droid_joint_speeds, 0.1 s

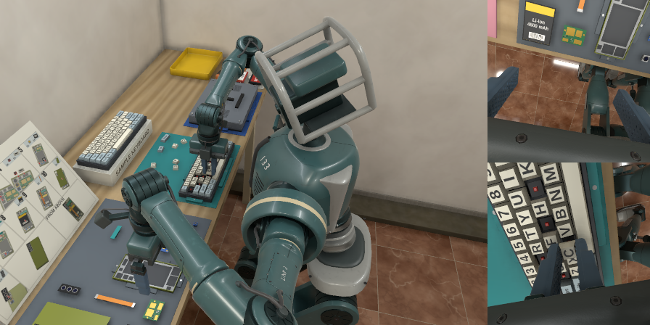R joints 116 42 -112 131 -78 75 -6, 322 -138 49, 0 0 -100, -100 1 0, 18. L joints 10 111 18 125 -57 99 -141, 289 344 205, 0 0 -100, 0 -100 0, 110. Torso joints 262. Base. Camera 35 795 887, 14 -76 -64, -97 -22 4

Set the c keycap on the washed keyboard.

[-0.07, -0.01, -0.05, 0.00, -0.10, -0.05, 0.02, 0.88, -0.01, 0.01, 0.00, 0.00, 0.00, 0.00, 0.00, 0.00, 0.000, 0.000, 0.000, 0.00]
